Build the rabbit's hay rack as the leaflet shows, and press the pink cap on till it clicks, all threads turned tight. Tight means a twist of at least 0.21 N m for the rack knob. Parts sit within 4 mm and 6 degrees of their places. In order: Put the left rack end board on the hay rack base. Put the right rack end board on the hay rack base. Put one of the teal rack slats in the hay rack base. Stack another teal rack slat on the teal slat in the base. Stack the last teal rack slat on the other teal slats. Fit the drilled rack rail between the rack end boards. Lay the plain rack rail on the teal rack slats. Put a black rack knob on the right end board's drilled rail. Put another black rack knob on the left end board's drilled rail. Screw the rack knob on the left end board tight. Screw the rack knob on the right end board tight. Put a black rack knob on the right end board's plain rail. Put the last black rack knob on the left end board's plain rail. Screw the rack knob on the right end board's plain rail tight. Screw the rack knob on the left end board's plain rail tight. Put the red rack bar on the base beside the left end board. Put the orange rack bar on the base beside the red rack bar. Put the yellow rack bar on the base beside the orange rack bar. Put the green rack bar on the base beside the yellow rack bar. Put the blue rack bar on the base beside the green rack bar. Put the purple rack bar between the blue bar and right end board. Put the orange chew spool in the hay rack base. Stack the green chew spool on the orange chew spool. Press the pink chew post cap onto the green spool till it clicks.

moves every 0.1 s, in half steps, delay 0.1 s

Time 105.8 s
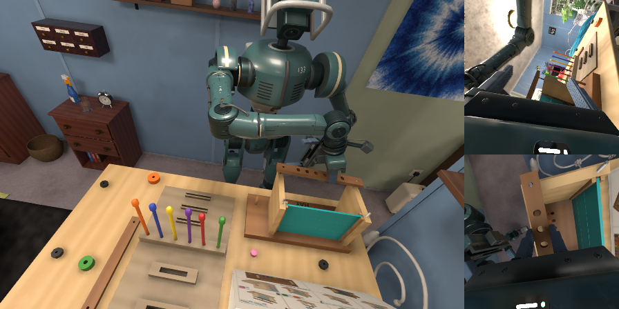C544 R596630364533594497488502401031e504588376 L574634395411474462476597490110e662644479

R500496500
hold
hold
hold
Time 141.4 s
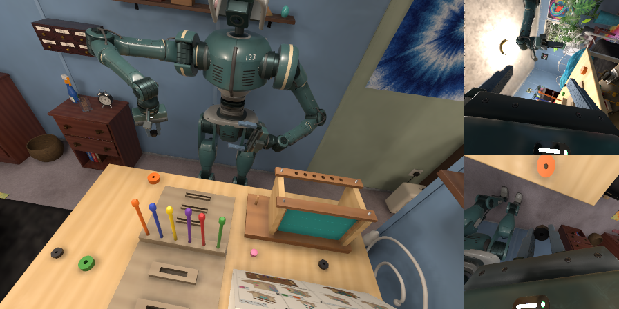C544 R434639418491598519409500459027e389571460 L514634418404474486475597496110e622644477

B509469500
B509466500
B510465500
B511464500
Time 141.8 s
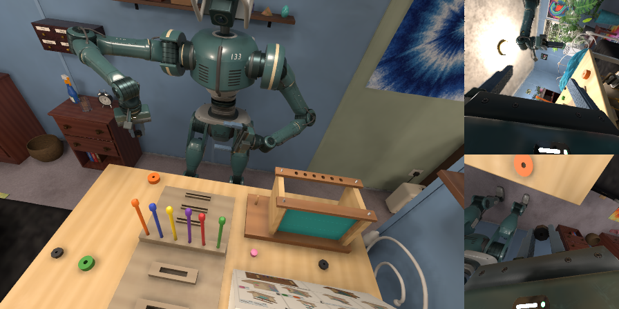C544 R420639415491598519409500459027e374571458 L499634415404474486475597496110e608644475

B511464500
B511463500
B510463500
B510464500
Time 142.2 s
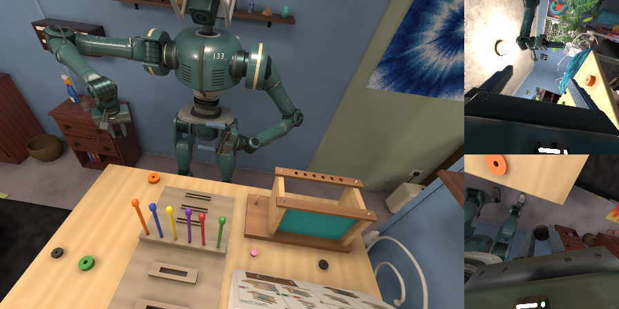C544 R403639413491598519409500459027e358571455 L482634413404474486475597496110e591644472

B510464500
B510466500
B510468500
B509471500
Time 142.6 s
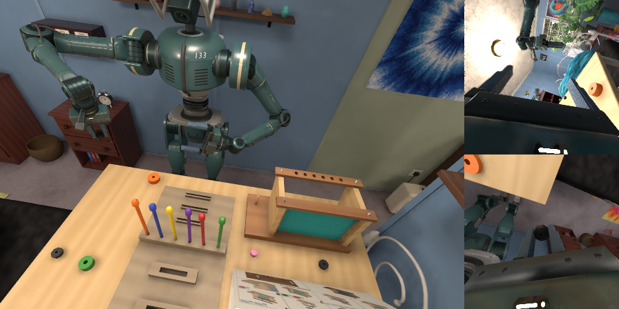C544 R388639411491598519409500459027e341571453 L468634411404474486475597496110e575644470

B508473500
B506476500
B506479500
B505483500
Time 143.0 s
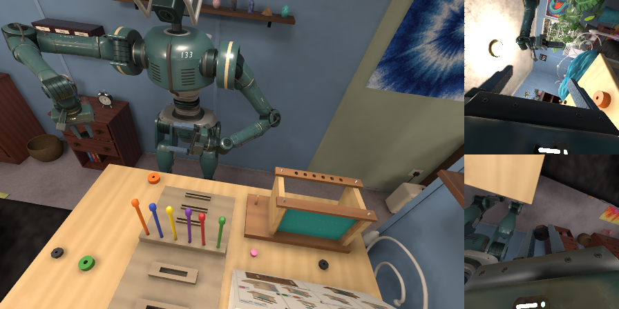C544 R374639409491598519409500459027e329571451 L454634408404474486475597496110e562644468

B504486500
B503490500
B502495500
hold
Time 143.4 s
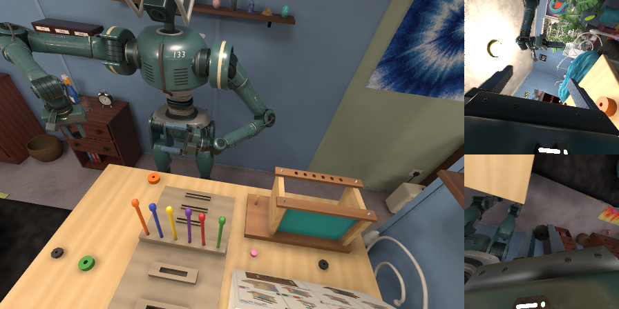C544 R369639408491598519409500459027e322571450 L448634408404474486475597496110e555644467

hold
hold
hold
hold
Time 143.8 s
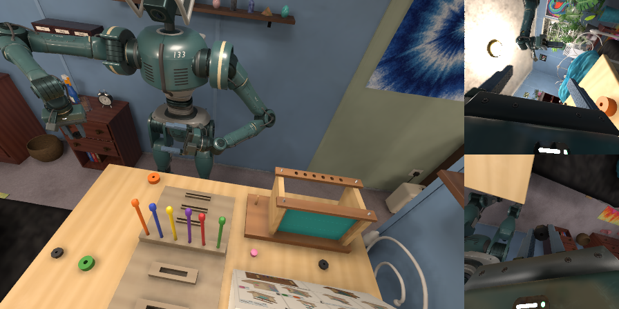C544 R369639408491598519409500459027e322571449 L448634408404474486475597496110e555644467

B500500497
B500500490
B500500480
B500500471
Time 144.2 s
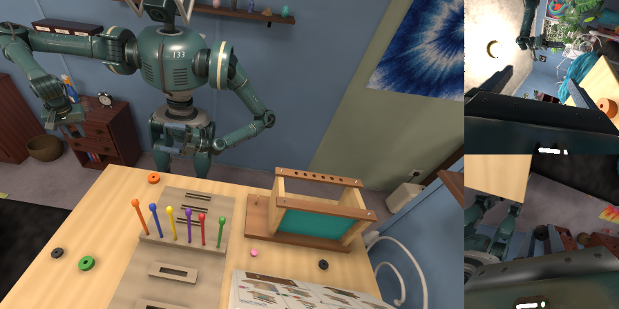C544 R367639409491598519408500461027e321571451 L447634408404474488475597497110e555644466

B499500462
B499500454
B499500446
B500500440
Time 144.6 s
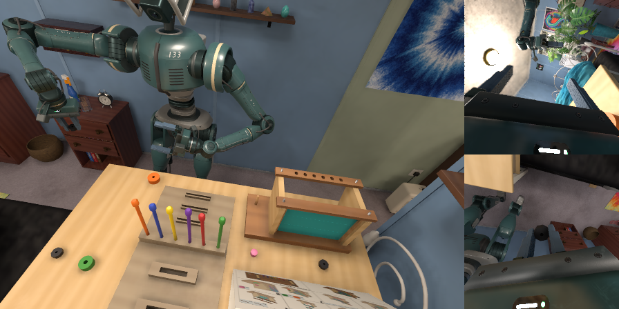C544 R360639418494598520404500471027e318571466 L438634408403474498474597499110e552644454

B500500434
B499500430
B499500427
B499500424
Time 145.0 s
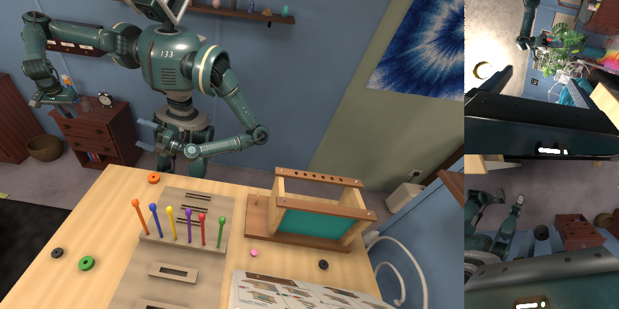C544 R347639438498598521400500491027e316571493 L422634412405474517475597505110e543644434

B499500421
B499499421
B499499420
B499500423
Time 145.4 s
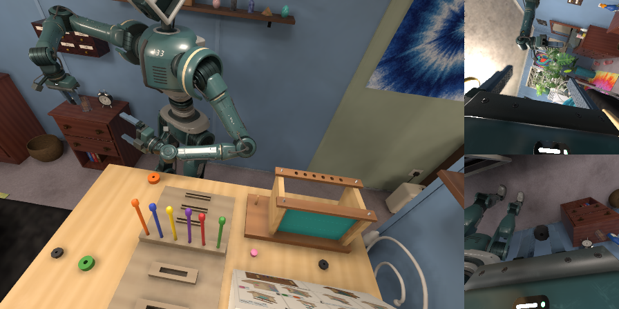C544 R338639464503598521401500515027e321571525 L405634421412474540476597510110e527644414

B499500426
B499500430
B499500436
B500500441
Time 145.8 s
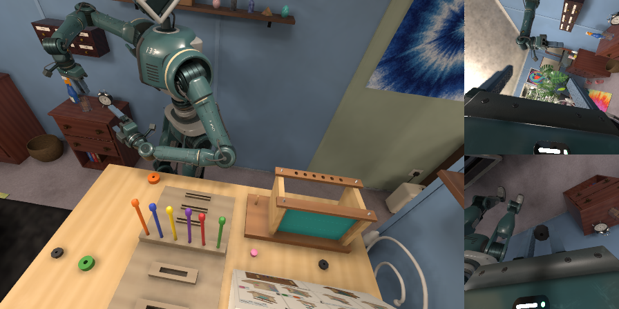C544 R336639491507598519407500537027e333571554 L391634434423474559480597516110e508644398

B500500448
B499500454
B499500463
B500500472
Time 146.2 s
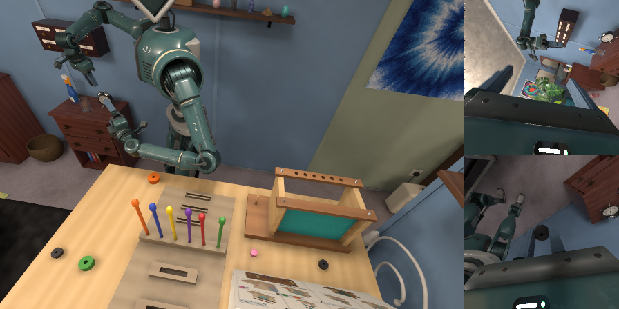C544 R338639512511598518416500554027e346571572 L382634445435474572483597519110e492644390

B500500481
B500500490
hold
hold
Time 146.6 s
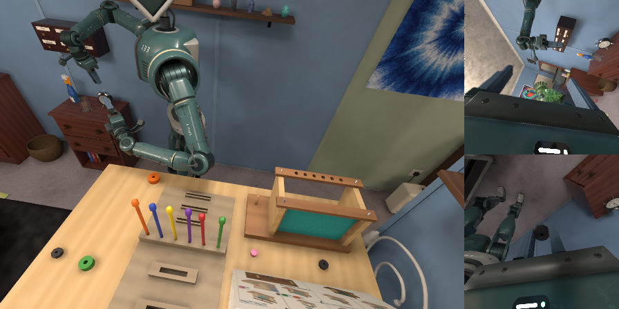C544 R340639517512598517418500558027e352571579 L380634449439474575484597520110e486644387

hold
hold
hold
L499502489497500498460
L495506473492500494460e502486484
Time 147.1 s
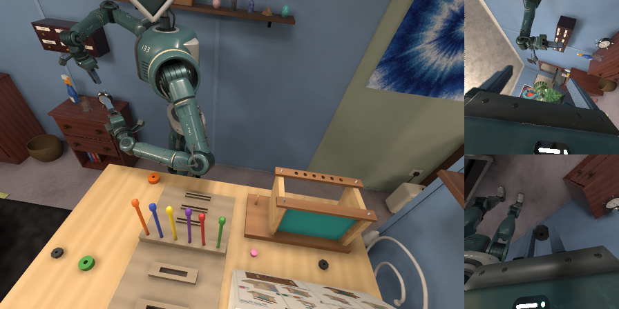C544 R340639517512598517418500558027e352571579 L380634449439474575484597520110e486644387

L491512453484500488460e504474472
L490520431476500481460e503460457
L490522419473500479460
L491524411472500478465
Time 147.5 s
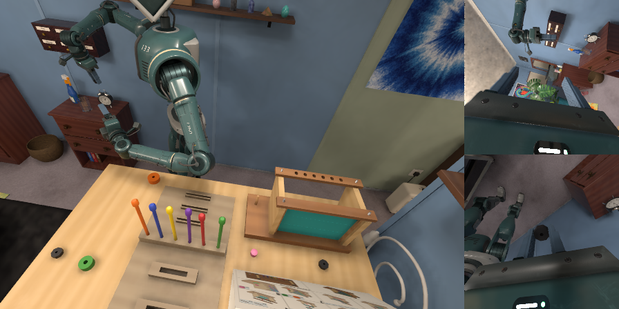C544 R340639517512598517418500558027e352571579 L379637438437489577493599508083e487638381

L492526407471500475500
L492524410471500475500
L493524408469502475500
L498524409470502477500
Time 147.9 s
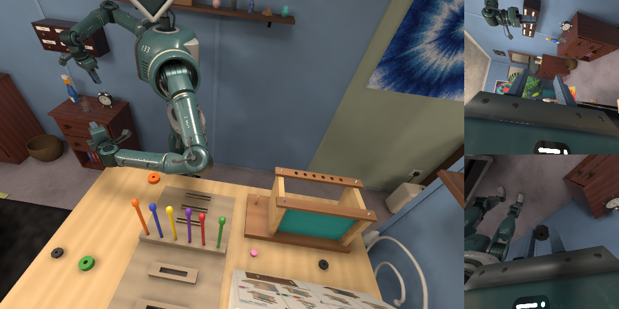C544 R340639517512598517418500558027e352571579 L377642418438518576511598486048e485621367

L499524408470500477500
L499524408469500475500
L500524406469502475500
L503524406470502477500
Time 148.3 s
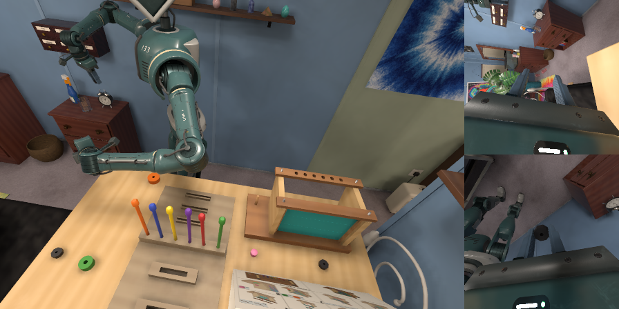C544 R340639517512598517418500558027e352571579 L377647397444546569529589464048e481610361

L503522406467502477500
L504522404467502477500
L504520404470500477500
L507520404470500477500
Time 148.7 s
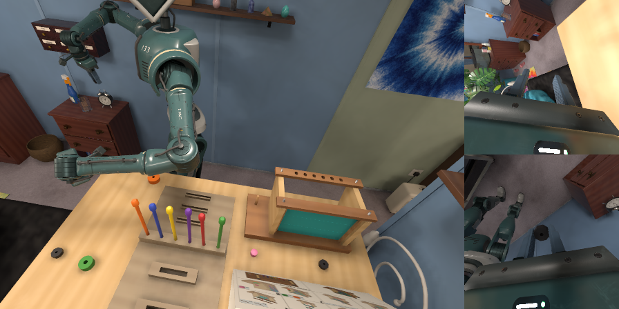C544 R340639517512598517418500558027e352571579 L378652375456571555543571444048e475608359

L508520402469502475500
L508520402467502477500
L508518402467502477500
L509518401467502477500
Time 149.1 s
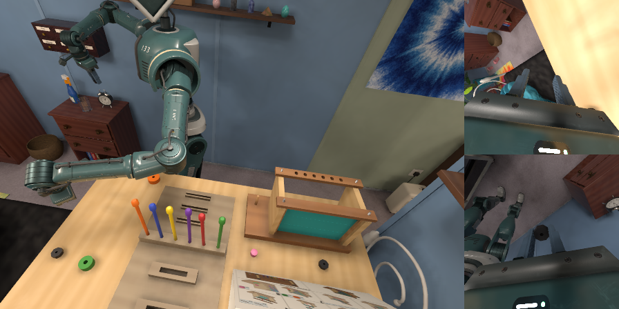C544 R340639517512598517418500558027e352571579 L380656353471588537554547430048e466609358

L511516399467502477500
L511516399467502477500e447490499
L510514406472502478500e448490502
L510512416475502480500e452490503
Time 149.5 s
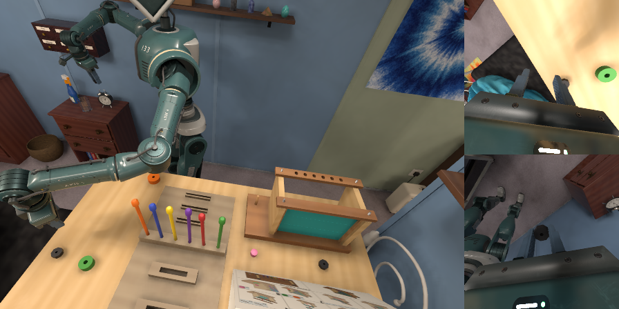C544 R340639517512598517418500558027e352571579 L382659334486597518559523423048e455609358

L506510441480502487500
L504506462486502492500
L501504483
hold
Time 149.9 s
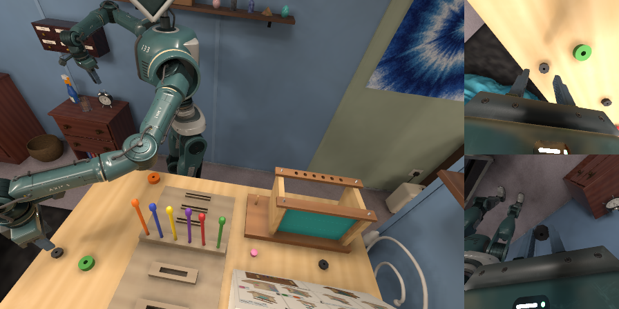C544 R340639517512598517418500558027e352571579 L385661317500600501560501420048e447607358

hold
hold
hold
L498512499
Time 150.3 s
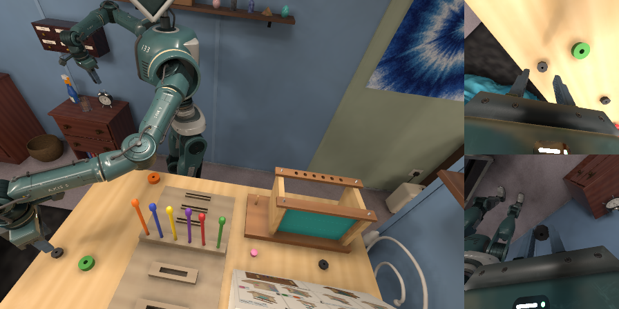C544 R340639517512598517418500558027e352571579 L385661317500600500560500420048e447607358

L497526495499502502500
L496544492
L496558492500502500500
L497558495500502500500
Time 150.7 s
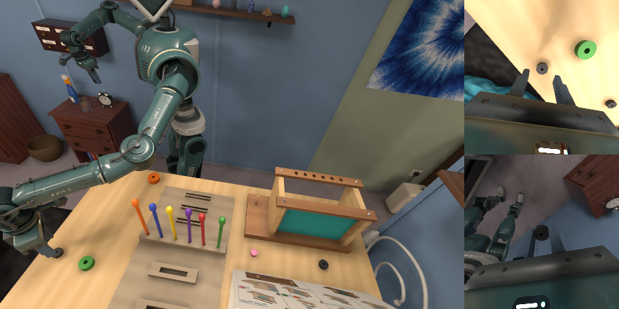C544 R340639517512598517418500558027e352571579 L384669315500600500559500420048e445609359

L498550499
L500538500
L500524500
L500512500
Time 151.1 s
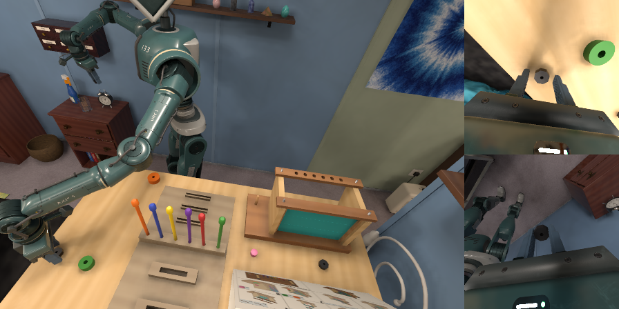C544 R340639517512598517418500558027e352571579 L384678315500600500559500419048e442613361

hold
L500500500
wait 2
L500500500500500500460
L500500500500500500460
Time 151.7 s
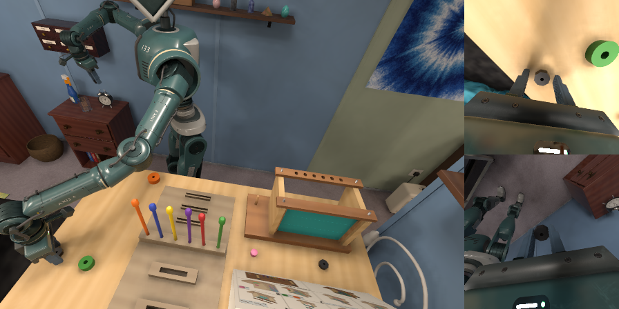C544 R340639517512598517418500558027e352571579 L384680315500600500559500419048e441613362

L500500500500500500460
L500500500500500500465
hold
hold
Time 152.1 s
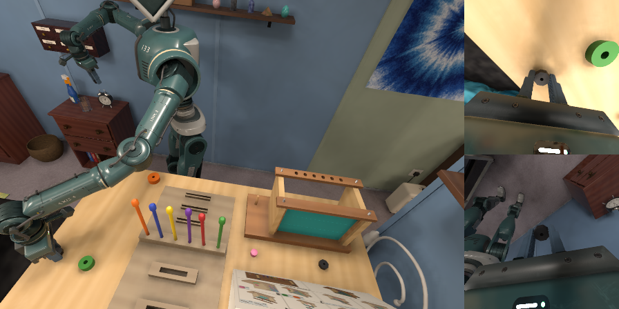C544 R340639517512598517418500558027e352571579 L384680315500600500559500419027e441613362

L500494500
L500482500
L497464500497500500500
L496444502494502501500
L491428508493500499500
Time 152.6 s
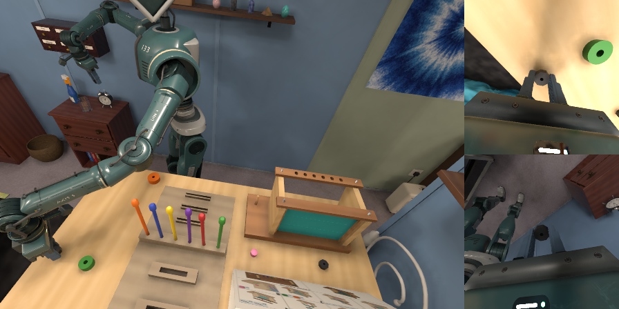C544 R340639517512598517418500558027e352571579 L383677315500600499559500419027e443612361

L478418518490494500500
L460414525490488500500
L447420529492480501500
L437428535493474502500
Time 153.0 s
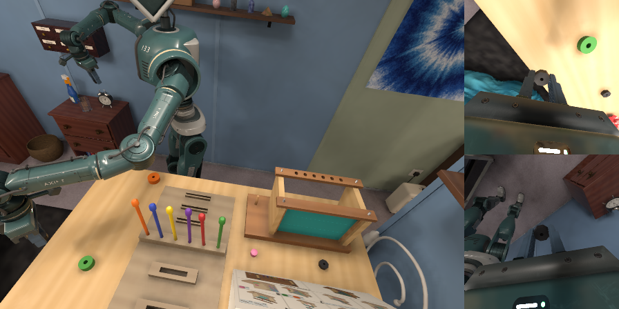C544 R340639517512598517418500558027e352571579 L378658318500600492562494422027e444607359

L432436535495474503500e441474510
L427442534498474503500
L423444536499474504500
L422448541500476503500
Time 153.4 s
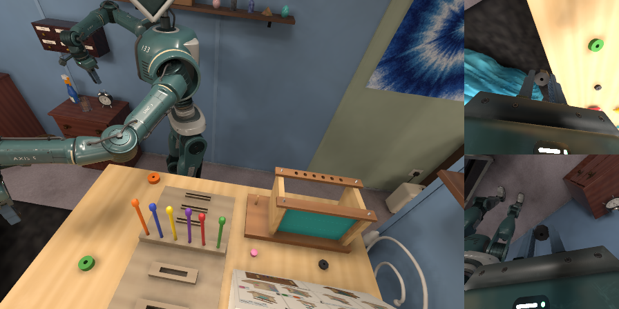C544 R340639517512598517418500558027e352571579 L365645325500599488575492434027e431602362

L423450544500476503500
L423450546502474504500
L428452550503474502500
L430452557503474502500
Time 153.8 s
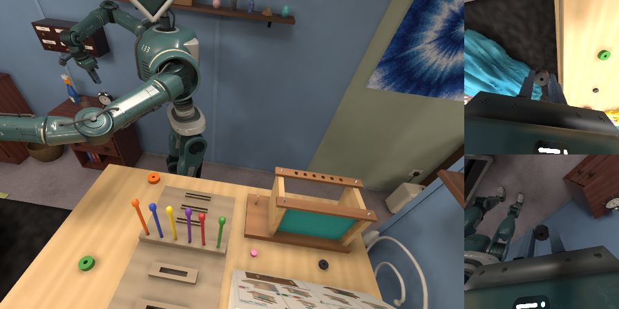C544 R340639517512598517418500558027e352571579 L346632336500599489588495452027e414594370

L433454562505474504500
L445456566506476502500
L460458573507476501500
L478462574507478501500
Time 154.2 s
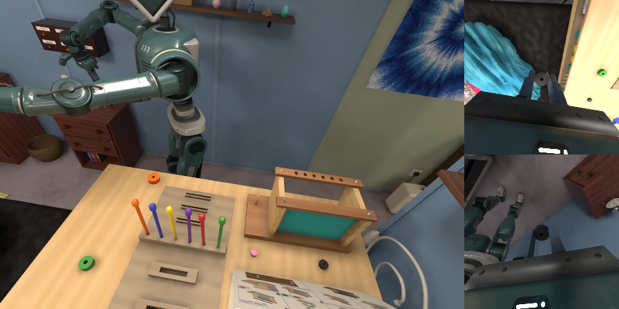C544 R340639517512598517418500558027e352571579 L332621349500600493595498470027e398582386

L494468572506482502500
L509476566506486502500
L522478560506488499500e521528470
L525482553504490498500e520518475
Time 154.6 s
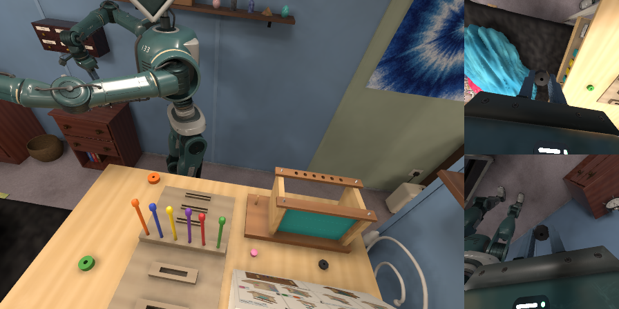C544 R340639517512598517418500558027e352571579 L329614365499600497599500484027e398584386

Re500500500 L522488537503494500500e520504475
L514496521e513496480
hold
L502500501501500498500
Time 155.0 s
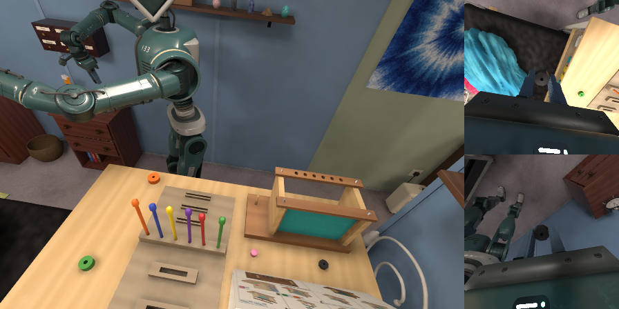C544 R340639517512598517418500558027e352571579 L333611374499600499599500490027e402586380

L500500500
L500500500500500500500
hold
hold
B498502500
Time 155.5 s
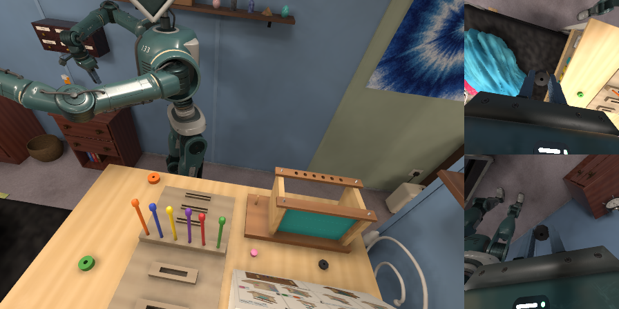C544 R340639517512598517418500558027e352571579 L334611374500600499599500490027e402586380

B490506500
B480513500
B470520500
B462525500
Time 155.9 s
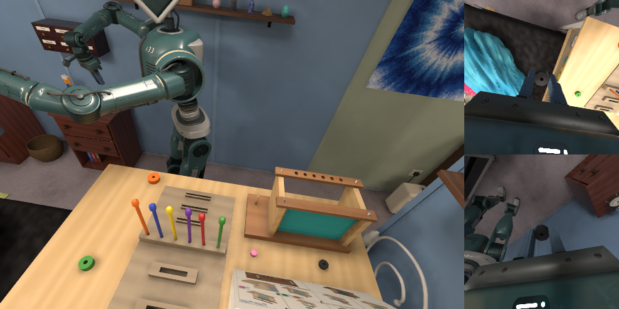C544 R344640516512598517418500558027e357571578 L338611373501600499599499490027e407586380

B455529500
B451532500
B449534500
B450533500
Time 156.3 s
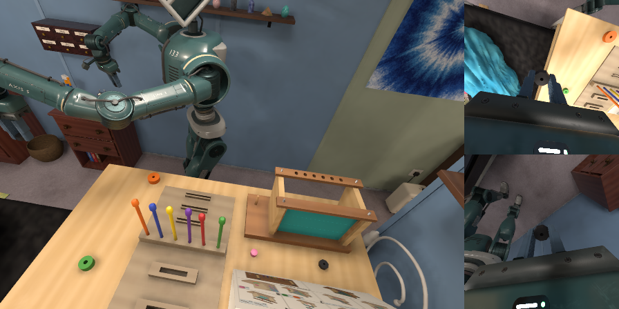C544 R370639511512598517418500558027e379571574 L364611369500600499599500490027e430586375

B454530500
B459527499
B467522499
B476516500
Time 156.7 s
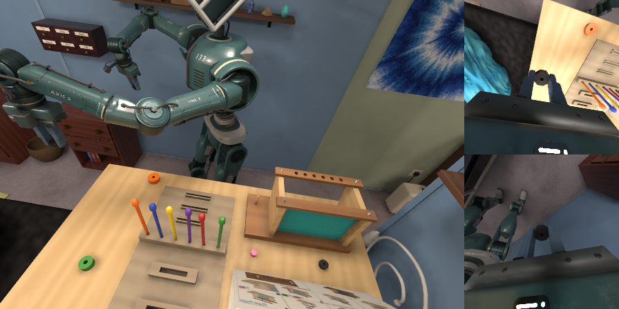C544 R394639507511598517418499558027e404571569 L388611364500600499599500490027e454586371

B485510500
hold
hold
hold
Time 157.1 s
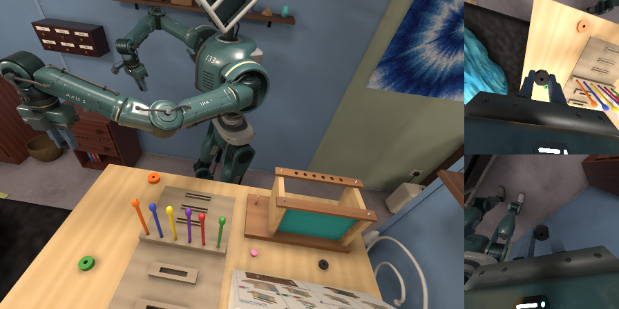C544 R401639506511598517418499558027e413571568 L395611363500600499599500490027e463586369

hold
hold
hold
hold
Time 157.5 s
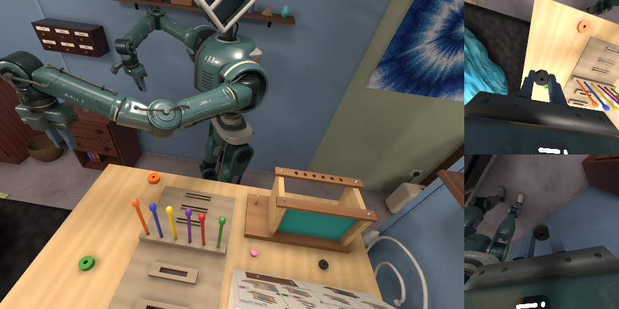C544 R400639506512598517418500558027e412571568 L394611363500600499599500490027e462586369

hold
B500500502
B500500507
B500500514
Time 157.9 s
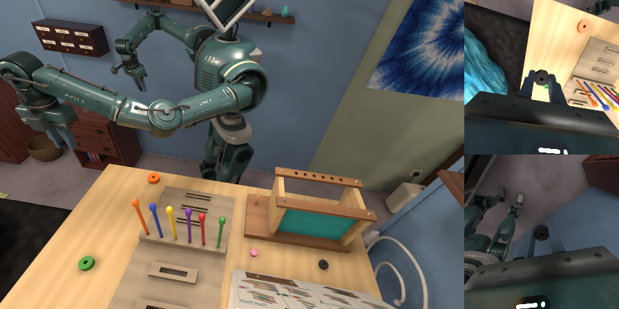C544 R400639506512598517418500557027e412571568 L395611363500600499599500490027e463586369

B500500521
B500499527
B500499533
B500499540
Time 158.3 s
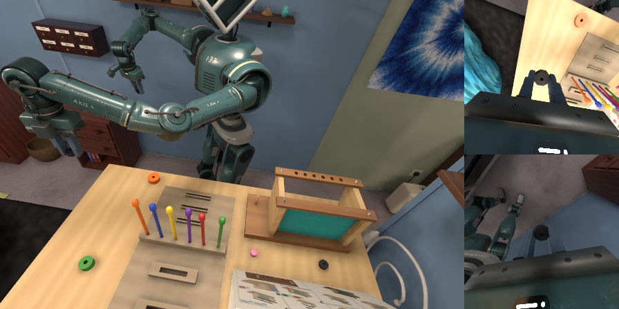C544 R398639498510598518414500551027e407571562 L403611355500600499600500497027e469586367

B500500547
B500500551
B501499557
B501499561
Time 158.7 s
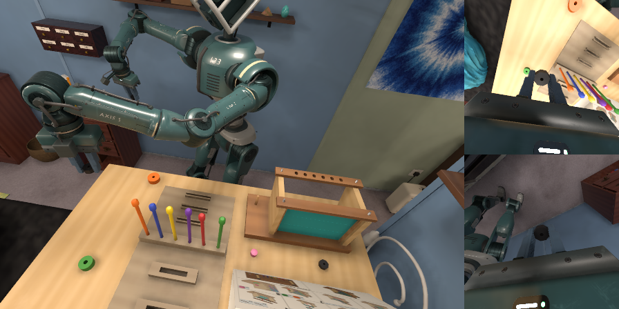C544 R397639484508598519408500540027e396571547 L419611342500600499600500510027e485586362

B500499566
B500499570
B500499573
B500499576
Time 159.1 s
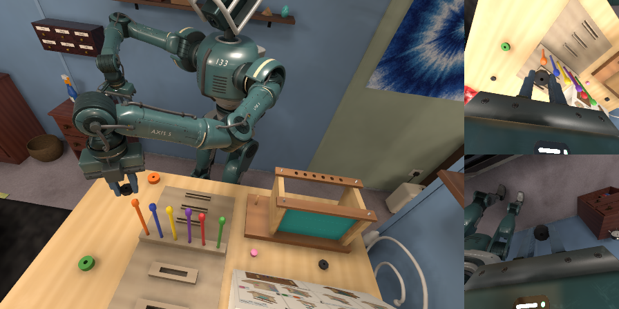C544 R398639458503598521402500518027e384571523 L453611326500600499595500532027e509586360

B500499578
B500499580
B500499581
B501499582
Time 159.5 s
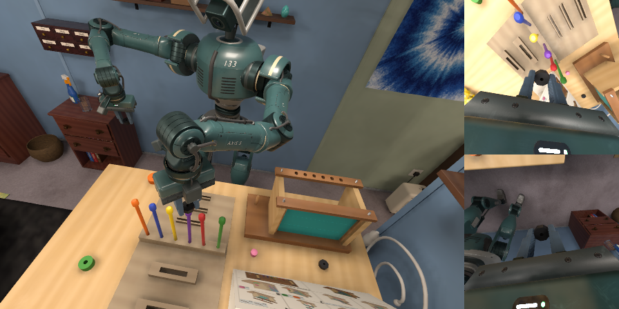C544 R406639432498598521400500493027e377571491 L491611317500600499584500555027e537586364

B501499582
B500499582
B500499582
B500499580
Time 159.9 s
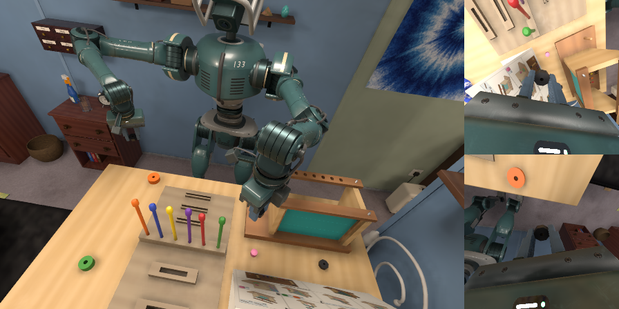C544 R421639407493598520405500468027e378571458 L533611317501600499567500574027e565586375

B500499577
B500499573
B501499570
B501499567
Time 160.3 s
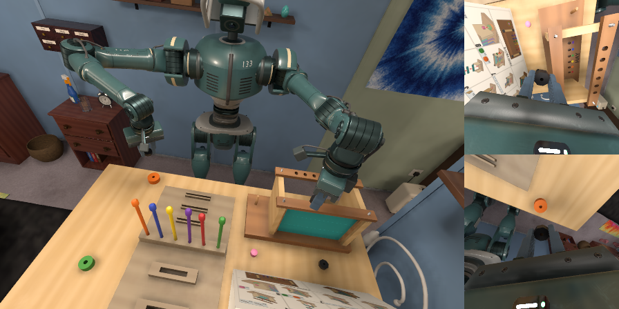C544 R440639389489598518415500447027e386571427 L570611328501600500548500588027e588586391

B500499563
B500499558
B500500553
B500500548
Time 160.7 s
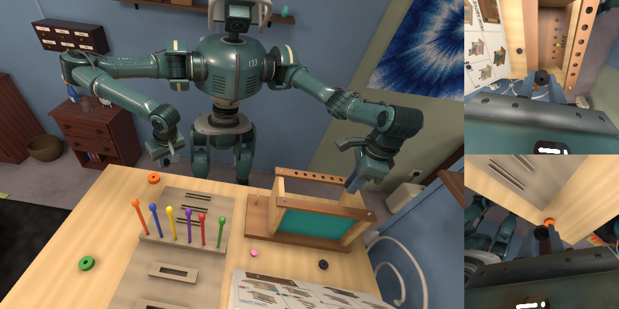C544 R458639377485598515427500432027e399571404 L597611342501600500530500595027e603586409

B500499542
B500499535
B500500529
B500500523
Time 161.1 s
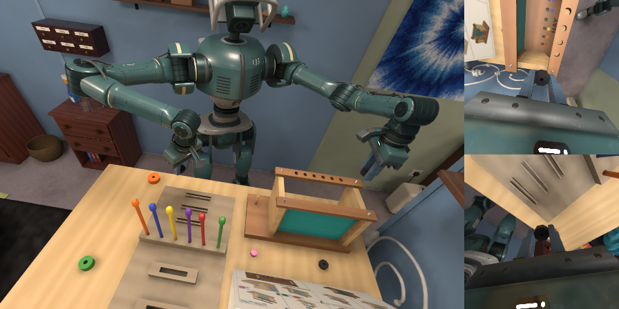C544 R471639372484598513436500423027e409571390 L613611354501600500518500598027e612586422

B500500516
B500500509
hold
hold
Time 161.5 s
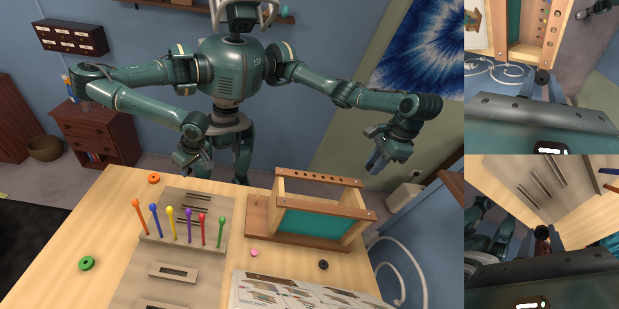C544 R476639370483598512439500420027e414571385 L618611359501600500514500599027e615586428

R511496499501492498500 L506504492497500500500
R526490500502480497500 L514510485493500499500
R545482497505462494500 L522518479483500499500
R562476495507446491500 L526524477476498499500
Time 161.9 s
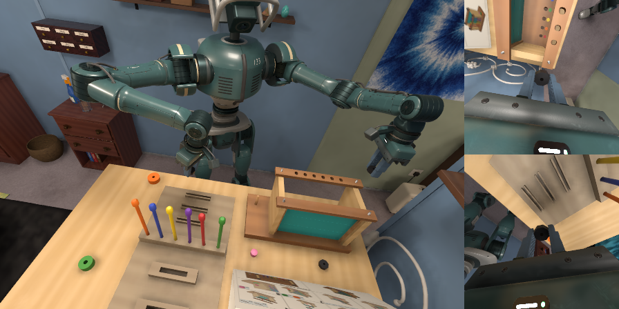C544 R480638370484598512449502414027e416571383 L620612356501600496514504599027e615586428

R572472496507436488500 L524528483477498500500
R572472496508430486500 L519528492484498500500
R571472494508426486500e554486479 L509526505497498500500
R569472493505428487500 L502522517512498501500
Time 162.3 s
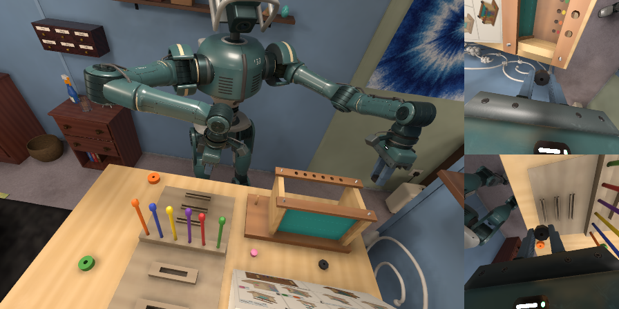C544 R493632369487598511490510401027e428569378 L625618354502598482513518598027e620593433

R569474493504428488500 L495520529522498502500
R569476493504426488500 L491516534524498501500
R571476494504426488500 L491514531519500502500
R569478496503426490500 L490510525512500501500e507502508
